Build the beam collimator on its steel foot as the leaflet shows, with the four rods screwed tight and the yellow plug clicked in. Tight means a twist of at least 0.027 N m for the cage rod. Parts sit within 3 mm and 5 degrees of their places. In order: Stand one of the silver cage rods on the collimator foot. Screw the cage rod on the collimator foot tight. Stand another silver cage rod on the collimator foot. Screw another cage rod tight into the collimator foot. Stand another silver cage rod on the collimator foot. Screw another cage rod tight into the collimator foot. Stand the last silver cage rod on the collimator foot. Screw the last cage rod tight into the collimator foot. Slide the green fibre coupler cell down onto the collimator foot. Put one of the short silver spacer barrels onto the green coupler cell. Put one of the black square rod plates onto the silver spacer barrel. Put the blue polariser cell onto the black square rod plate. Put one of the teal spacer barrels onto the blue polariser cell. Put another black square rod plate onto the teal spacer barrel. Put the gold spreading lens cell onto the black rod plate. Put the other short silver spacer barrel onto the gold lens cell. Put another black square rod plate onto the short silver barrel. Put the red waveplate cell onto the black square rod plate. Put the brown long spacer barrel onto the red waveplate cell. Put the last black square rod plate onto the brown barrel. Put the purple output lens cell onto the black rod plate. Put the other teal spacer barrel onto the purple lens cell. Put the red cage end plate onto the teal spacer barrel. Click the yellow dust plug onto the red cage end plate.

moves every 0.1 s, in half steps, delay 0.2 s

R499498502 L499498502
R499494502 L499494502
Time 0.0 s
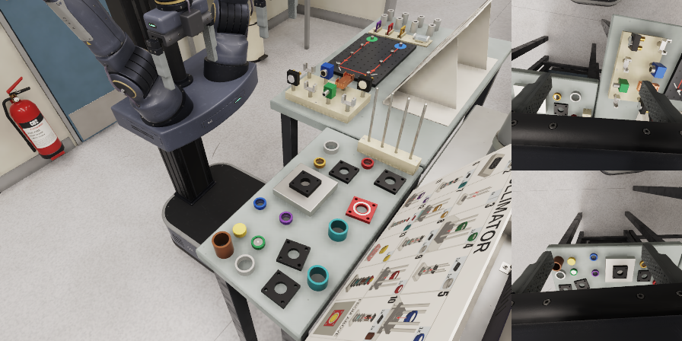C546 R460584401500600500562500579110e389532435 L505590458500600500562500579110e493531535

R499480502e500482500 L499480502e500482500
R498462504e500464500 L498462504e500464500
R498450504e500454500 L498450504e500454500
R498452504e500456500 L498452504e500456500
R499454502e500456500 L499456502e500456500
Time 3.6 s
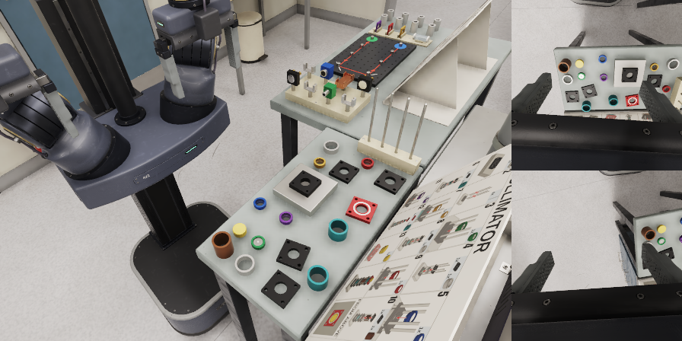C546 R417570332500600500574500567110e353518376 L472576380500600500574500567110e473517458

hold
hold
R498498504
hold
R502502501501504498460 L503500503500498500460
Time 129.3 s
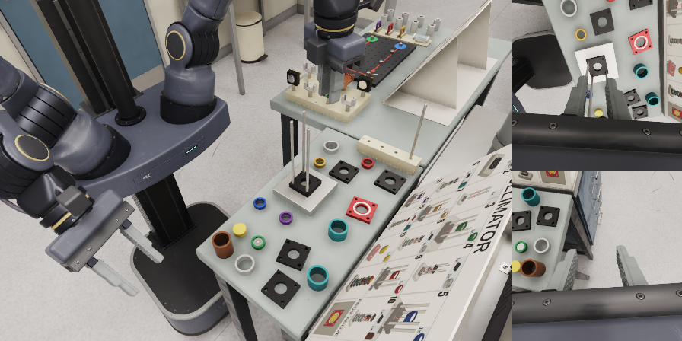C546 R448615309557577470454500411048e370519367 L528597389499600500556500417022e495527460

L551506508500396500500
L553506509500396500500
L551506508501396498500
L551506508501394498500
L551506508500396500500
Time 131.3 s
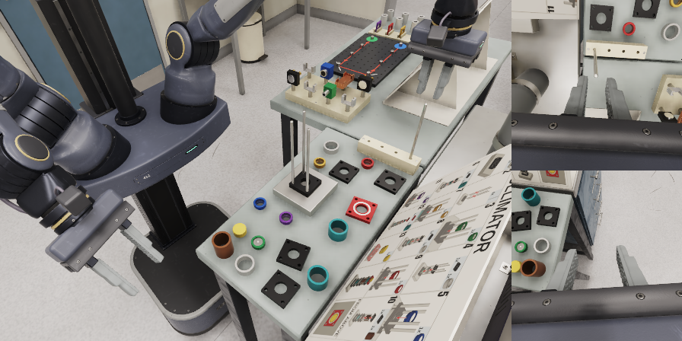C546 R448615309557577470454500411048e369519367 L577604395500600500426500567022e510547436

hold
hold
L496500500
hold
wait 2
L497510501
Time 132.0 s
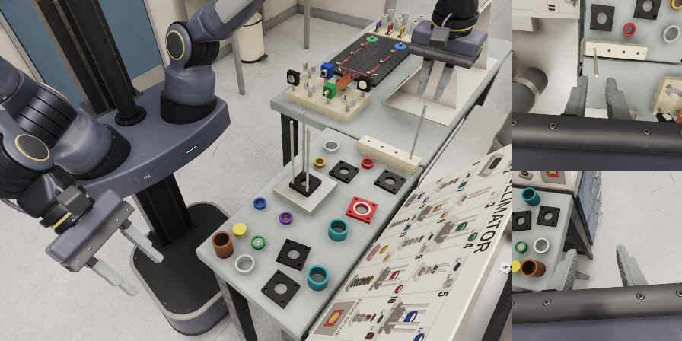C546 R448615309557577470454500411048e370519367 L577604395500600500425500566022e510547436

L498524499
L498540499
L499548497
L501546498
L500536500
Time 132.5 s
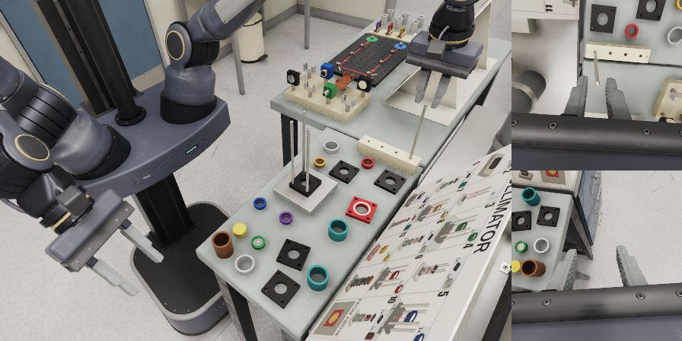C546 R448615309557577470454500411048e370519367 L577610395499600500425500566022e511548436

L497522501
L497512501
hold
hold
L497500501501500498493
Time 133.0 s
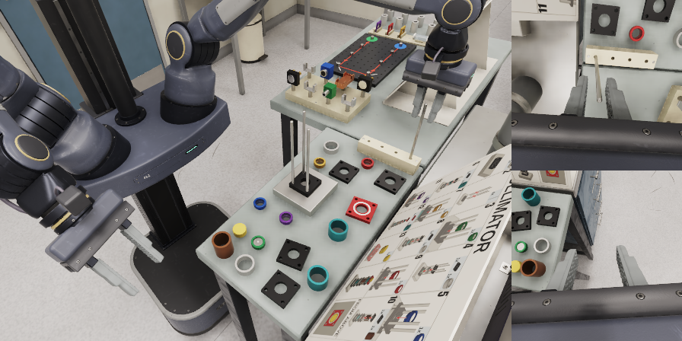C546 R448615309557577470454500411048e370519367 L578618394500600500425500566022e512549436

hold
L497498501
hold
L497498501500500500494
hold
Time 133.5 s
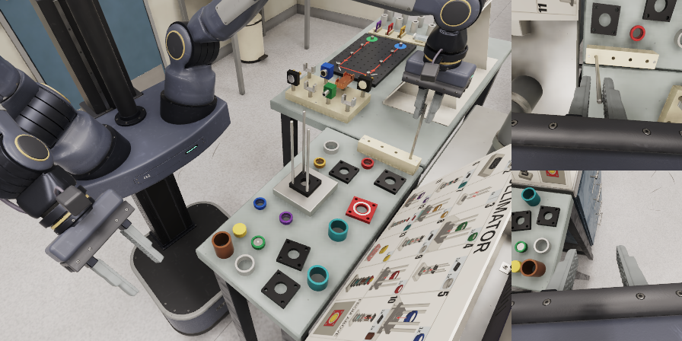C546 R448615309557577470454500411048e370519367 L578618394500600500425500566015e511549436

L497498501500500500497
hold
hold
hold
L499480502500500500497
L497458501
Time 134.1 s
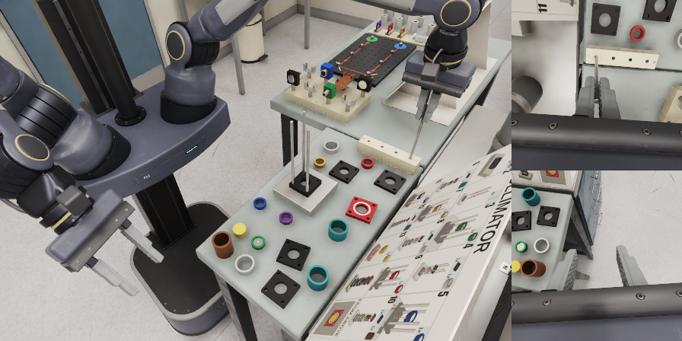C546 R448615309557577470454500411048e370519367 L578618394500600500425500566005e511549436

L492436499500498500500
L482428497500494500500
L448444489500482500500
L415474481500472500500
L397492476500468500500
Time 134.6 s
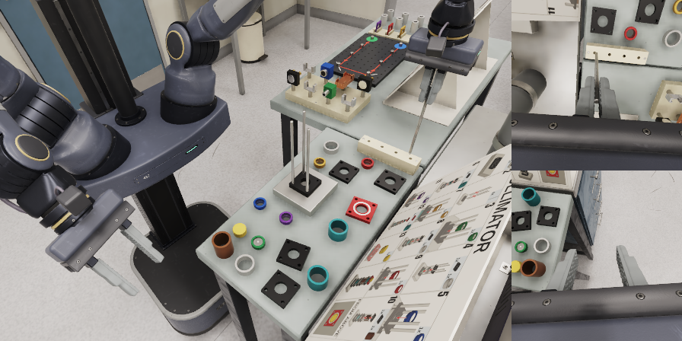C546 R448615309557577470454500411048e369519367 L575605393500600500423500563005e510547436

L399496477500468500500
L397498476499466502500
L397496476499466502500
L397496476500466500500e456468516
L400496475500466500500
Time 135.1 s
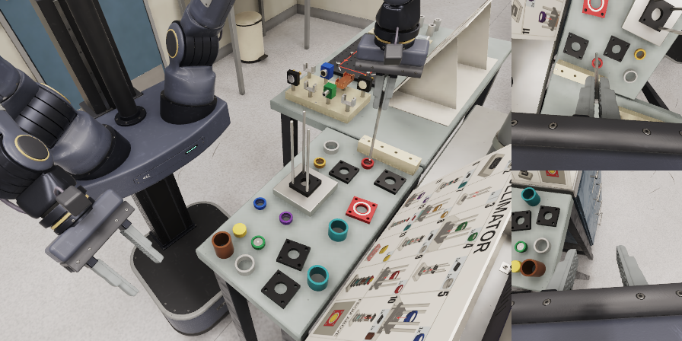C546 R448615309557577470454500411048e370519367 L551603388500600500409500540005e494531440

L407496478500470500500
L419500481500472500500
L440512488500480500500
L462524493499488502500
L482524497499494502500
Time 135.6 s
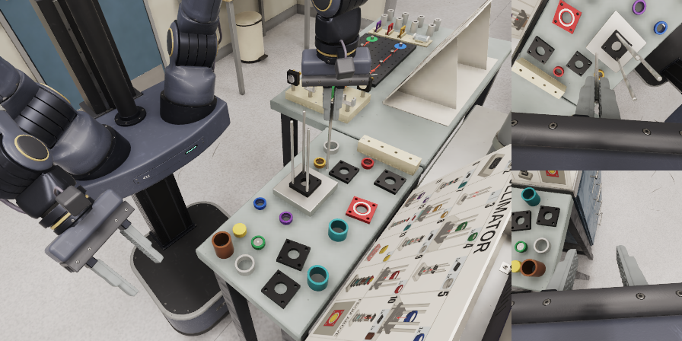C546 R448615309557577470454500411048e370519367 L525604381501600500401500510005e483523444

L494518500
L498508504
hold
hold
hold
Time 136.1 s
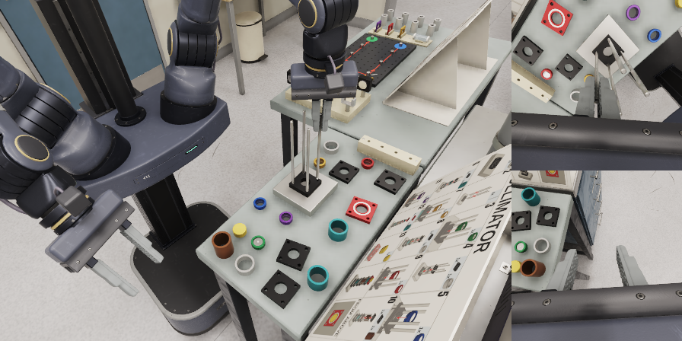C546 R448615309557577470454500411048e370519367 L521608381500600500400500506005e482523443

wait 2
L499502502
L500504500
L499506502
L499504502
hold
L499500502
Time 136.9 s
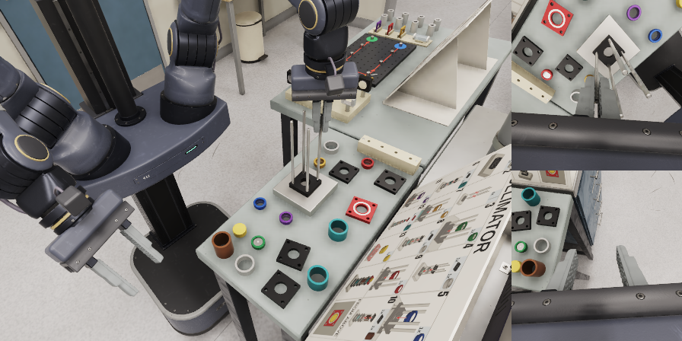C546 R448615309557577470454500411048e370519367 L521609380500600500400500506005e482523443

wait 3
L499500502
L499502502
L499504502
L497504501
L497504501
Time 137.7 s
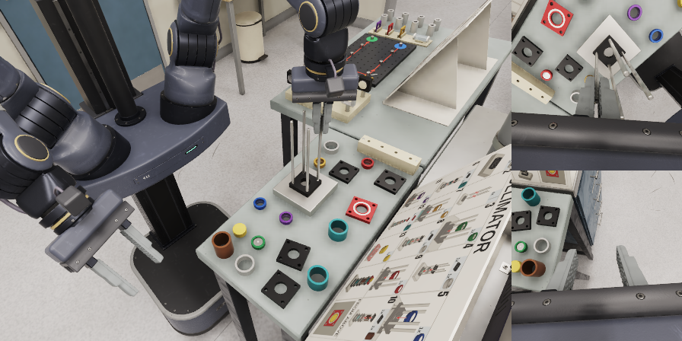C546 R448615309557577470454500411048e370519367 L522610381500600500400500506005e482524443

L499498502
hold
hold
hold
hold
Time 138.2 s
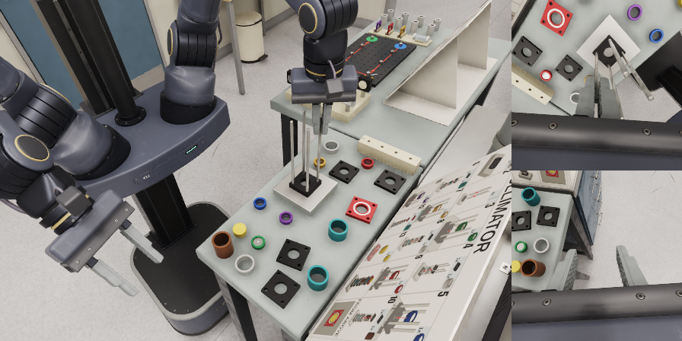C546 R448615309557577470454500411048e370519367 L521611381500600500400500506005e482524443

hold
L499498502500546500500
L499498502500592500500
L499498502500610500500
L500498500500614500500
L502498501500612500500
L502498501500614500500
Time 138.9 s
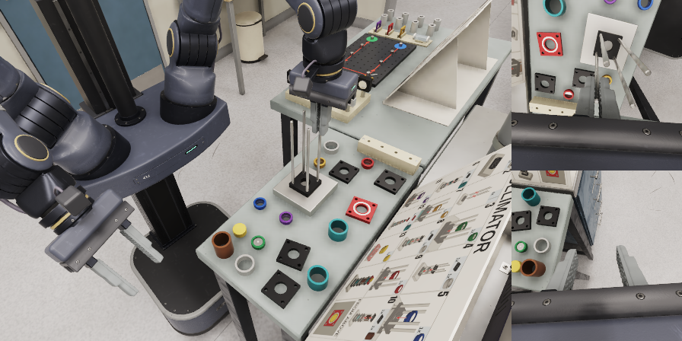C546 R448615309557577470454500411048e370519367 L521611381500600500424500565005e485524444

L502498501500612500500
L502498501500614500500
L501498498500612500500
L501498498500612500500
L501498498498612499500
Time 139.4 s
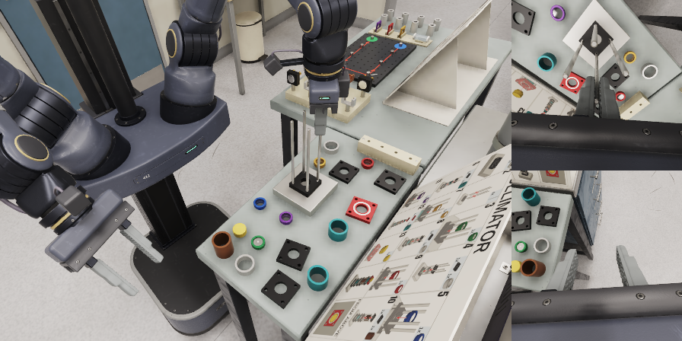C546 R448615309557577470454500411048e370519367 L521611381500600500509500600005e489526447

L498498499499614502500
L496498498500614500500
L496498498500612500500
L496498498499614502500e522514509
L494498498499614502500
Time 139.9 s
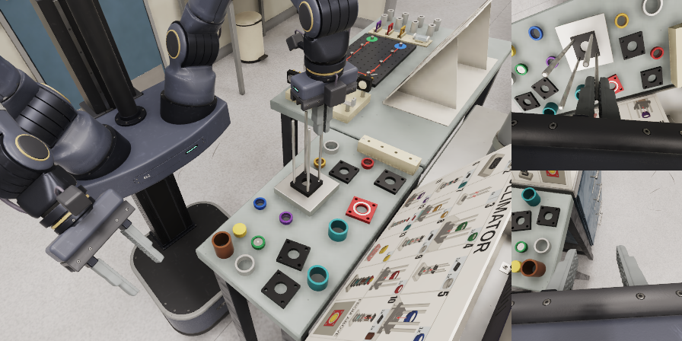C546 R448615309557577470454500411048e370519367 L522611381500600500594500533005e493528450

L494498498500612500500
L494498498500614500500
L494498498499614502500
L494498498499612502500
L492498499499614502500
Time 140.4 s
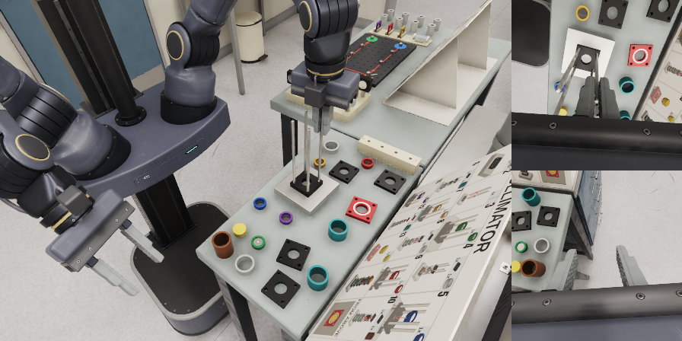C546 R448615309557577470454500411048e370519367 L522611381501600500582500443005e498531452

L492498499499616502500
L492498499499612502500
L491498501499612502515e525520508
L491498501499602502507
L491498501501582503500
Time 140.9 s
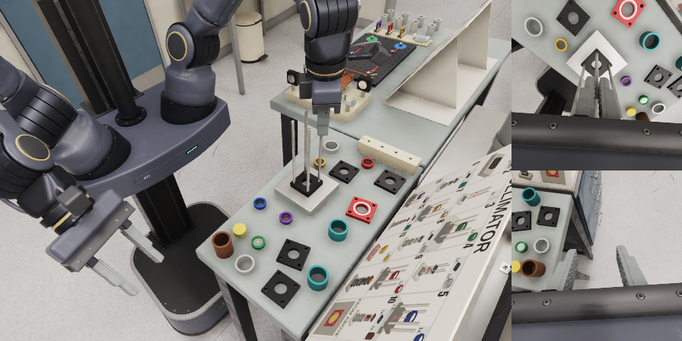C546 R448615309557577470454500411048e369519367 L522611381501600500481500402005e502534455

L491498501501550503500
L493498501500518500500
L499500502500502500500
hold
hold
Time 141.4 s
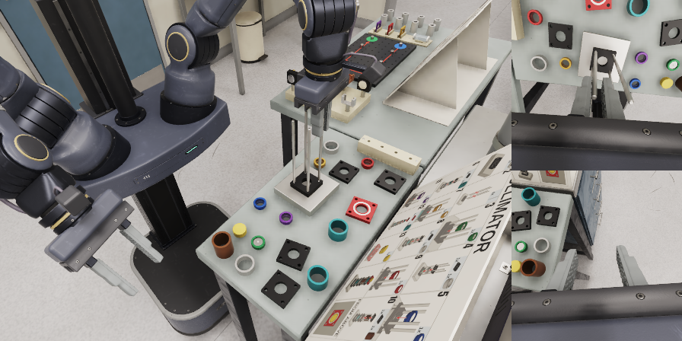C546 R448615309557577470454500411048e369519367 L521611381500600500437500423012e506536456

hold
hold
L497498503500454500500
L498498504500408500500
L497498503500390500500
L497498503501388498500
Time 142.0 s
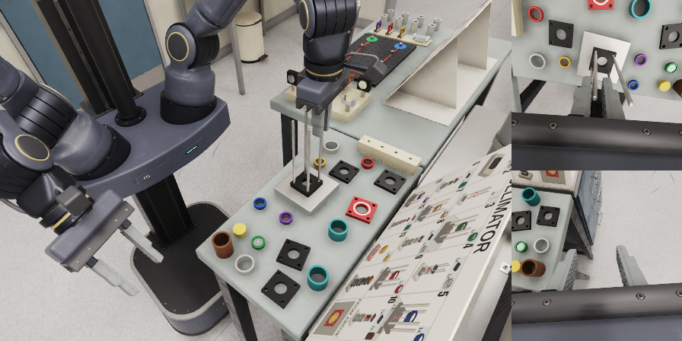C546 R448615309557577470454500411048e370519367 L522611381500600500448500415012e505536456

L497498503501388498500
L499498502500386500500
L499498502500388500500
L499498502500388500500
L497498501500388500500
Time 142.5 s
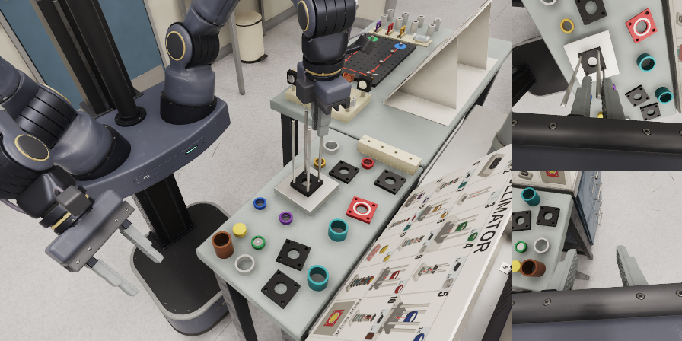C546 R448615309557577470454500411048e370519367 L521611381500600500537500407012e500532454

L499498502501388498500
L499498502501386498500
L497498501500390500500e492494494
L497500501500388500500
L499500502500388500500
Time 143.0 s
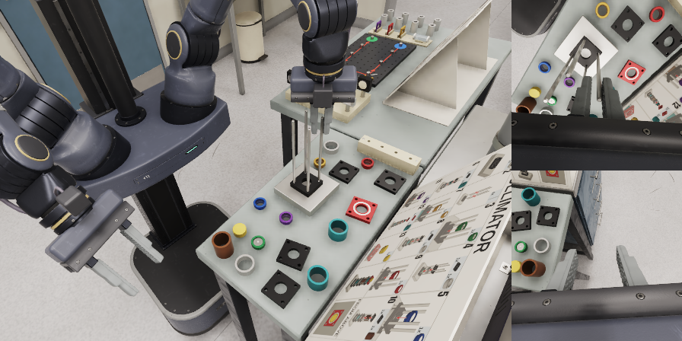C546 R448615309557577470454500411048e370519367 L521611381500600500600500496012e495529451

L499498502500386500500
L499498502500388500500
L497498501500388500500
L497498501501386498500
L499498502501386498500
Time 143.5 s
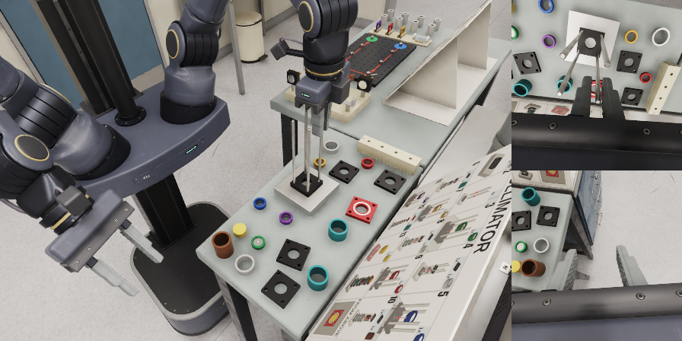C546 R448615309557577470454500411048e370519367 L521611381500600500562500578012e491527449

L499500502498386499500
L498500504498386499500
L498498504500388500500
L499498502500386500500
L499498502500388500495
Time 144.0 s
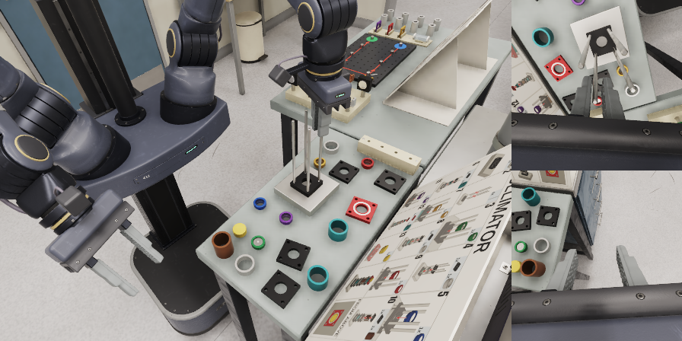C546 R448615309557577470454500411048e370519367 L521611381500600500454500589012e487525446

L499498502500402500500
L499498502500416500500
L499498502500450500500
L497498501500482500500
L492498503500498500497
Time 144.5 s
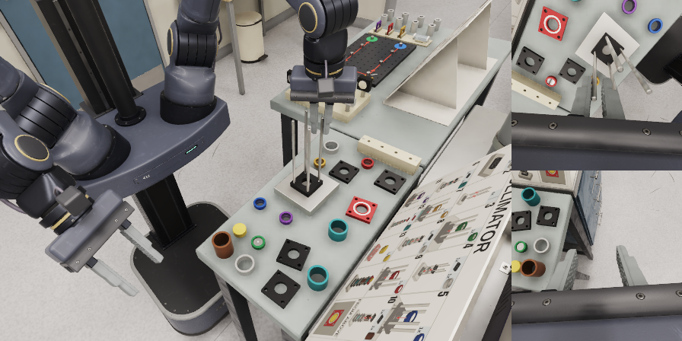C546 R448615309557577470454500411048e370519367 L522611381500600500401500514010e482523443

Le506502502
hold
L495500502
hold
hold
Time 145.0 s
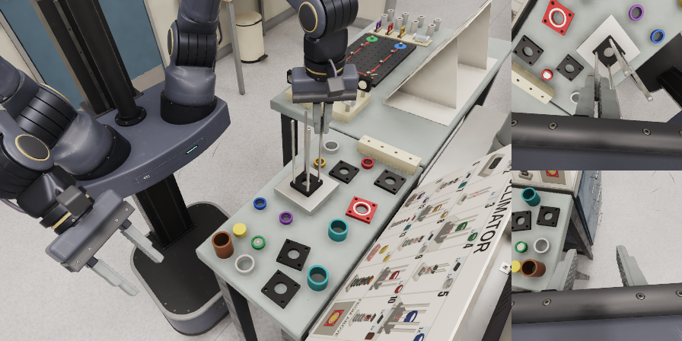C546 R448615309557577470454500411048e369519367 L522611381500600499400500506005e482523443

hold
L492498503502548501500
L492500503502594501500
L493500501502612501500
L493500501501618503500
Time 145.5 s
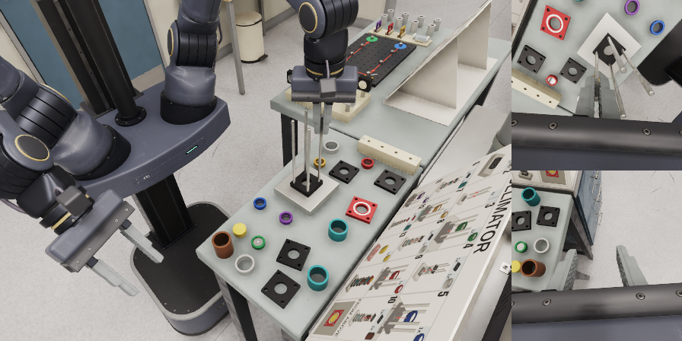C546 R448615309557577470454500411048e369519367 L522611381501600500404501527005e483523443

L493500501499616502500
L492498503499618502500
L492498503501616503500
L493500501502616501500
L493500501502618501500
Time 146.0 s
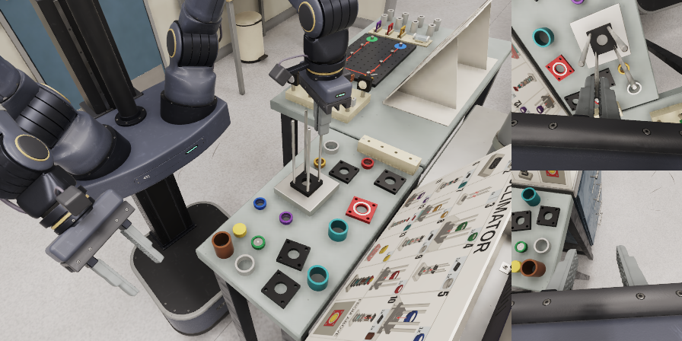C546 R448615309557577470454500411048e369519367 L522611381501600500475500597005e487525447

L493498501499618502500
L493498501499616502500
L493498501502616501500
L493498501502616501500
L493498501502618501500e523514512
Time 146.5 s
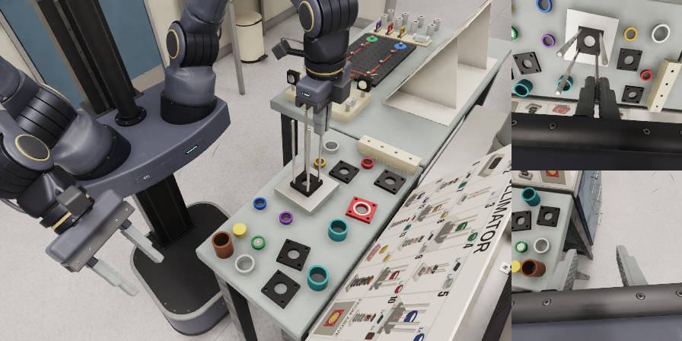C546 R448615309557577470454500411048e369519367 L522611381500600500571500570005e491527449

L492498503499616502500
L492498503499616502500
L493498501502618501500
L493500501502618501500
L493498501499618502500
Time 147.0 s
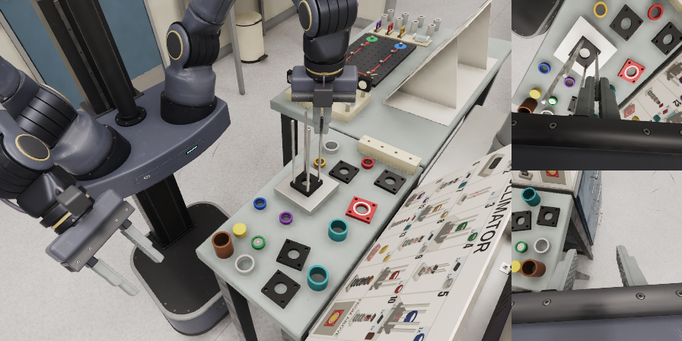C546 R448615309557577470454500411048e369519367 L522611381500600500596500473005e496529452

L493498501499618502500
L493498501500616500500
L493498501500614500500
L493498501500618500500
L493498501501614503514
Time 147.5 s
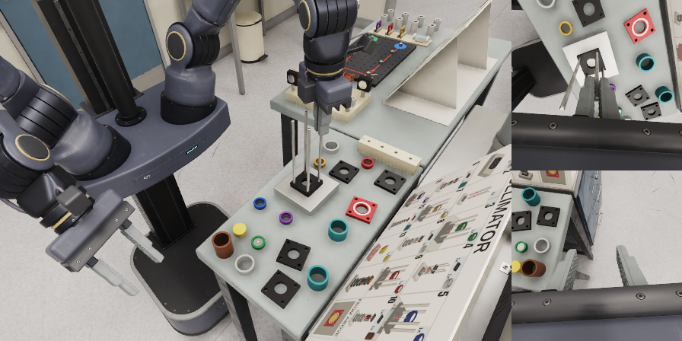C546 R448615309557577470454500411048e369519367 L522611381500600500524500403005e500532454

L493498501501606503506
L493498501500586500500e521516507
L493498501500554500500
hold
L499498502500504500500
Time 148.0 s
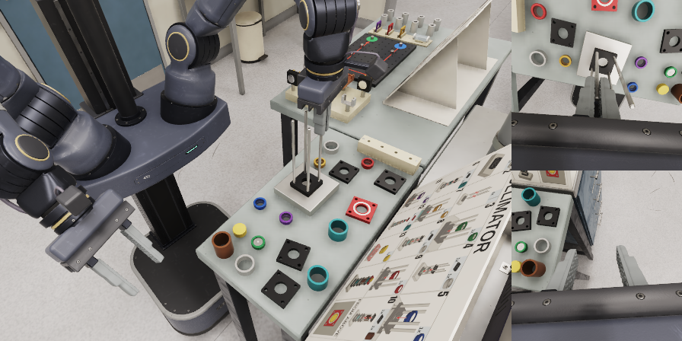C546 R448615309557577470454500411048e369519367 L522611381500600500440500420010e505536456

hold
hold
hold
L497498501500454500500
L497500501500408500500
L499498502500388500500
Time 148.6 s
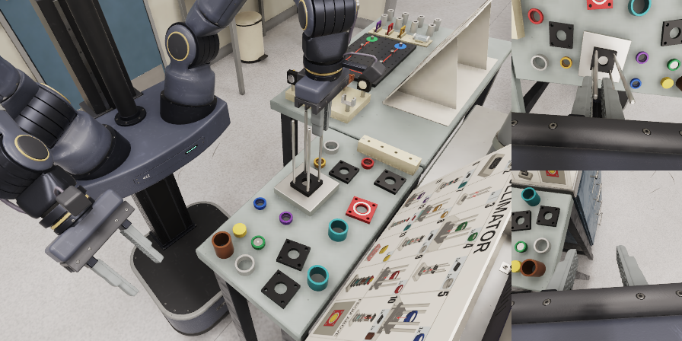C546 R448615309557577470454500411048e370519367 L521611381500600500437500422011e506536456

L499498502500388500500
L497498501500386500500
L497498501501388498500
L499498502501386498500
L499498502500386500500
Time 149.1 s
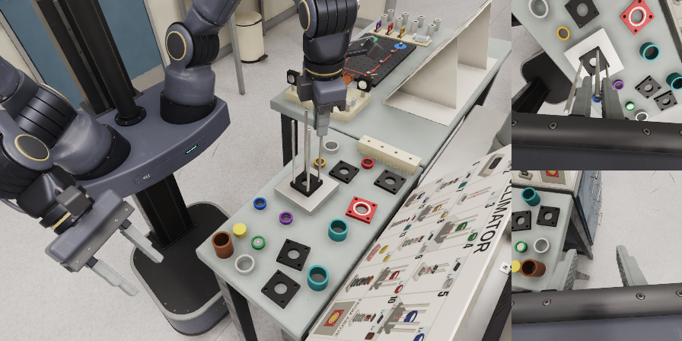C546 R448615309557577470454500411048e370519367 L521611381499600500526500404011e501533454

L499500502500386500500
L499498502500386500500
L497498503500388500500
L497498501501386498500
L497498501500388500500
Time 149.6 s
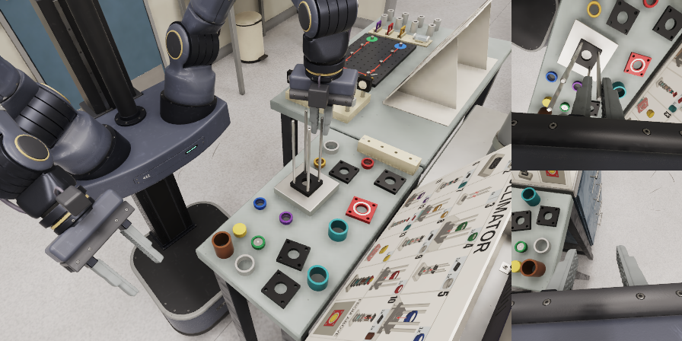C546 R448615309557577470454500411048e370519367 L521611381500600500597500475011e496529452

L497498501500386500500e490496493
L498498504500386500500
L498500504500386500500
L497498501500388500500
L497498501500386500500
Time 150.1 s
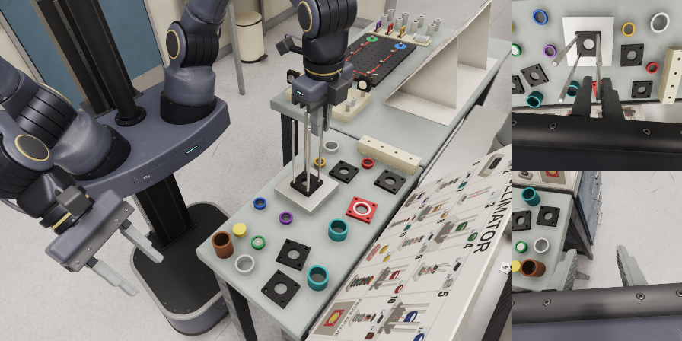C546 R448615309557577470454500411048e370519367 L521611381500600500569500572011e492527450

L500498500500388500500
L499500502500388500500
L499500502501388498500
L499498502501388498500
L499498502500388500500
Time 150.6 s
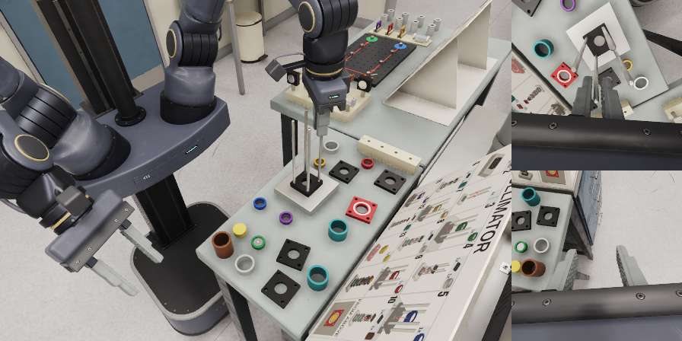C546 R448615309557577470454500411048e370519367 L521611381500600500473500596011e488525447

L499498502500390500496
L499498502500400500500
L499498502498416499500
L498500504499450497500
L497498503501482498500
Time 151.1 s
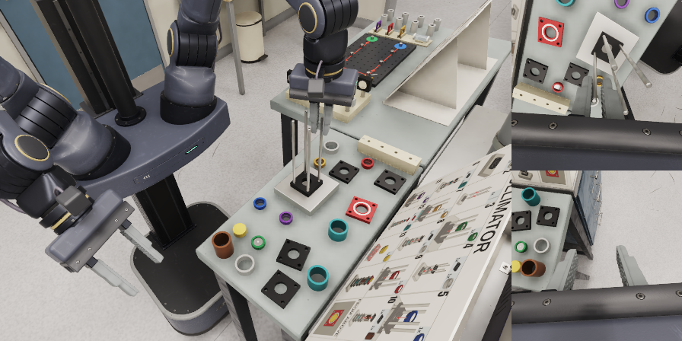C546 R448615309557577470454500411048e370519367 L521611381500600500404499529011e483524443

L494500504502498501497
hold
hold
hold
L494500504499548502500
L494500504499594502500
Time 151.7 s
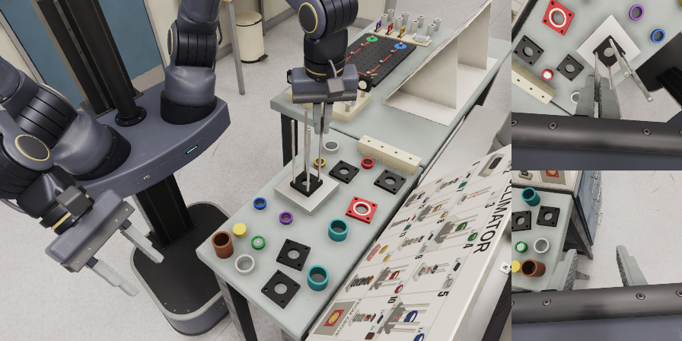C546 R448615309557577470454500411048e369519367 L522611381501600500400501506005e482523443

L495500502502614501500
L495500502502616501500e524508515
L495500502499616502500
L494498504499616502500
L495498502502614501500
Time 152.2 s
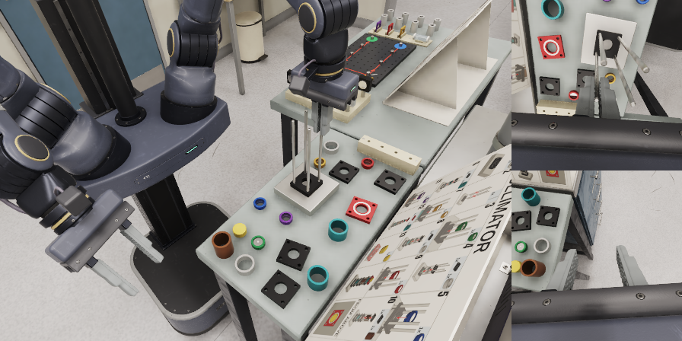C546 R448615309557577470454500411048e369519367 L522611381501600500423500564005e485524445

L495498502502616501500
L495498502499616502500
L495498502499618502500
L495498502502616501500
L495498502502616501500
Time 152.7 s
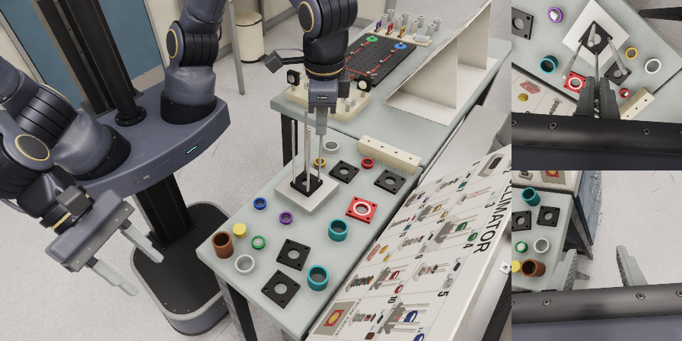C546 R448615309557577470454500411048e369519367 L522611381500600500527500596005e490526448

L493498501500618500500
L494498500499616502500
L494498500501618503500
L494498500500616500500
L493498501500618500500
